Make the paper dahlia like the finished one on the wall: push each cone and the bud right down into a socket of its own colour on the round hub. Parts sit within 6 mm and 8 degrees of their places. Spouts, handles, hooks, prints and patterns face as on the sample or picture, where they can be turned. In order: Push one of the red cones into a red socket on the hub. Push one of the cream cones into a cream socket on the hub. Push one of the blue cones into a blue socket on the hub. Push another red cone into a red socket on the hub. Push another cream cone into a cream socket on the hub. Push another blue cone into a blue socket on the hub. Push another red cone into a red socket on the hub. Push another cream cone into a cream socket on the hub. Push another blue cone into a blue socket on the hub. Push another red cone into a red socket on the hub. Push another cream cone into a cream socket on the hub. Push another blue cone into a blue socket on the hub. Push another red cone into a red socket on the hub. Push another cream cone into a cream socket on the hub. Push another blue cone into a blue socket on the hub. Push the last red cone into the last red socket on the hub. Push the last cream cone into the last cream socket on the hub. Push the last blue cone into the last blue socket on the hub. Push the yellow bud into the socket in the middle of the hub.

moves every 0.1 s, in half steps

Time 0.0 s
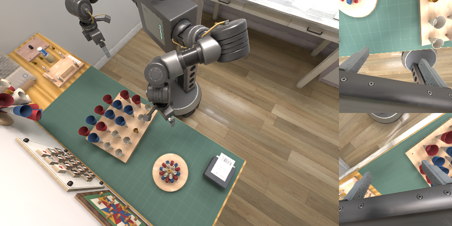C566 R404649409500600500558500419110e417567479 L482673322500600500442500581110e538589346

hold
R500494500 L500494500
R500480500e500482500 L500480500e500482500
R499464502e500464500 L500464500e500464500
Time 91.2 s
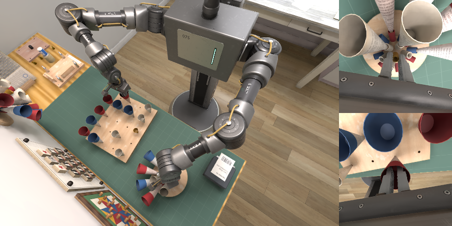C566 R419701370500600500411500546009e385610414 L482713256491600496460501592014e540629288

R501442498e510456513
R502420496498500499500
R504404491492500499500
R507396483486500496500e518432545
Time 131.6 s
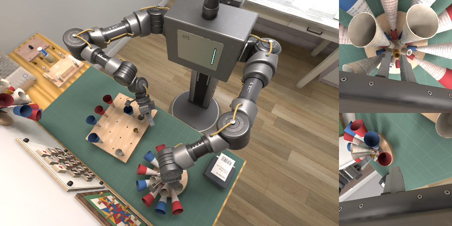C566 R463690319520577439490563577000e395618385 L483708256490599495462501592021e542626288

R481484548539510506500 L499500502500564500500
R481486548539510506500 L499500502500566500500e497484503
R481488548536510507500 L499500502502566501500
R480490550536510507500 L501498503502564501500
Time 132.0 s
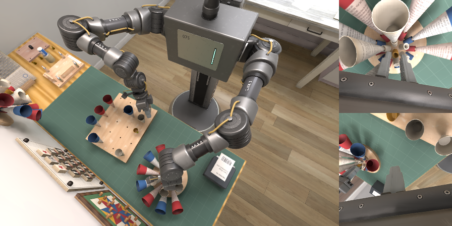C566 R459687329513591461494540591000e400603384 L483709256489599501510500599021e541623288

R482492551536510507500 L501500503500562500500
R485494550535512509500 L499500502500556500500
R486498553537512510500 L500500500500542500500
R485502555535510509500e526472485 L500498500500526500500
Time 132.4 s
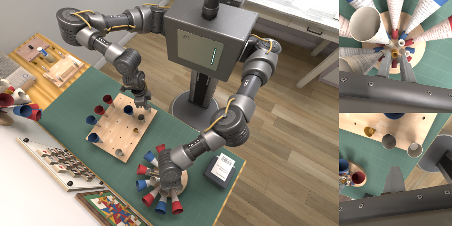C566 R456687341505599486500514599000e405596382 L483709256491599505545500589021e539622290

R486512557529508508500e516484489 L502500501500512500500
R486520557523508508500e508498491
R491524540514504504500
R496524520
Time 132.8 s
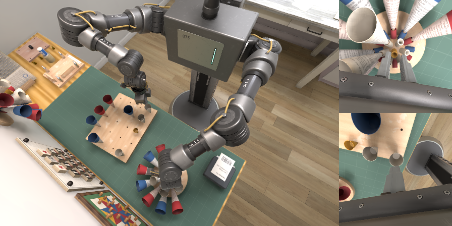C566 R453691351500600499504501600000e407595380 L483709256491599505548500588021e538621290

R498516506502500501500
hold
hold
hold
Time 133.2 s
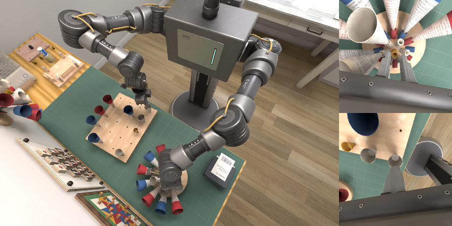C566 R453692351500600500504500600000e406596380 L483709256491599505548500588021e538621290

R502504501 L498502499
R502510501 L494506498498500499500
R502520501 L496512498
R500532500 L498514499
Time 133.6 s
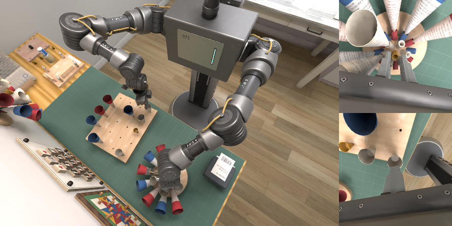C566 R454696351500600500504500600000e406598378 L483711256491599505548500588021e537623291

R500540500 L500514500
R500540500500502500500 L500512500500500500494
R500540500 L500508500
R502538501
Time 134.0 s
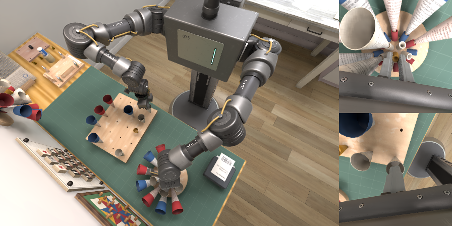C566 R454705351500600500505500600000e406605375 L483713256491599505548500588015e537624291

R502528501 L500500500500500500495
R500518500500500500508
R500510500 L500500500500500500495
R500504500 L500500500500500500504
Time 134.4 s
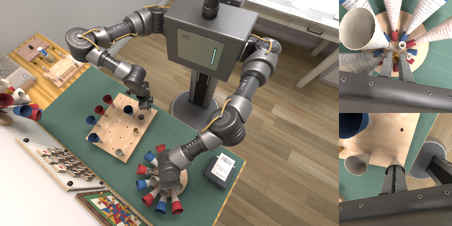C566 R454708351500600500505500600004e406609374 L483713256491599505548500588015e537624291

R500502500
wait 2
R500500500
R500490500e501488503
R500474500e500470509
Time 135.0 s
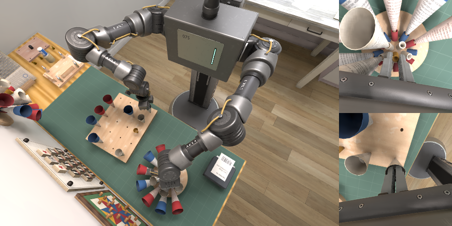C566 R454707351500600500505500600004e406608374 L483713256491599505548500588015e537624291

R501450494498498499500
R501432483499494497500
R503424458495482496500
R506426435492468494500
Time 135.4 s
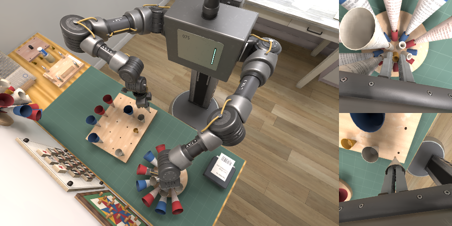C566 R454694346502600498498502600004e407598378 L483713256491599505548500588015e537625291

R506438426490454493500
R506450422486446492500e506478507
R507460420482444490500e506486502
R507466420480444491500e505494498
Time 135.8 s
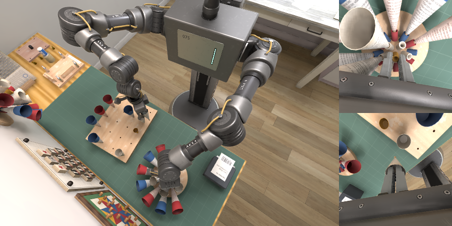C566 R455682330510599490462513592004e408593379 L483713256491599505548500588015e537625291

R507472418478442495500
R508480416477444497500
R512486413476444496500
R512490413475444498500
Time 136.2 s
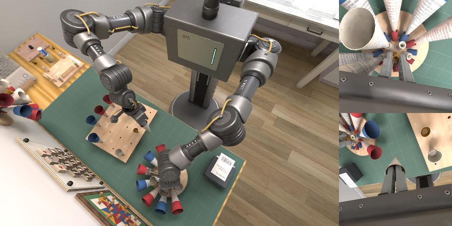C566 R457677311520596481429528564004e411594375 L483713256491599505548500588015e537624291

R512496413473446501500
R513502414471448501500
R517508411471446502500e525518467
R519516412470448504500e532522462
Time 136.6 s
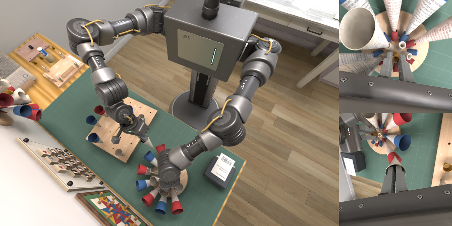C566 R460677292529591472410536524004e416598368 L483713256491599505548500588015e537624291

R523528412472456505500
R527538414477468503500
R529548430486480503500
R528554451493492501500
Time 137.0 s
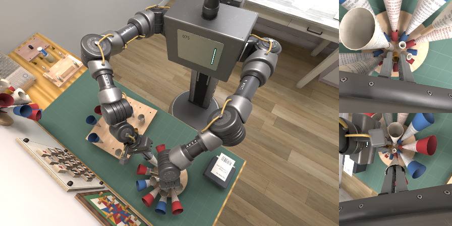C566 R466685274535587466407535494004e426607358 L483713256491599505548500588015e537624291

R521544472
R512532488
R505516493500500500500
R503508499
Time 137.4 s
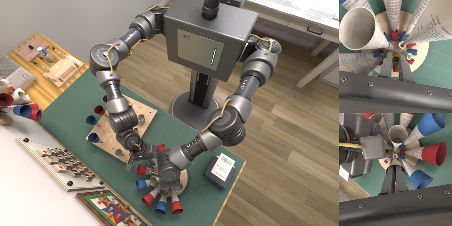C566 R469692270535587466407535493004e430612354 L483713256491599505548500588015e537625291

hold
hold
R500502500500502500500
R502504501501506498500
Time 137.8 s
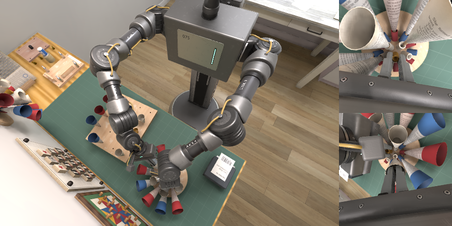C566 R469692270535587465407535493004e430613354 L483713256491599505548500588015e537625291

R504508500
R503512497
R507514494
R507516494
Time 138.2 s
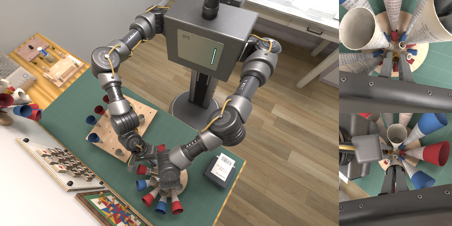C566 R470695269535587465407536495004e430615353 L483713256491599505548500588015e537625291

R507518494
R507516494
R507516494
R507514494
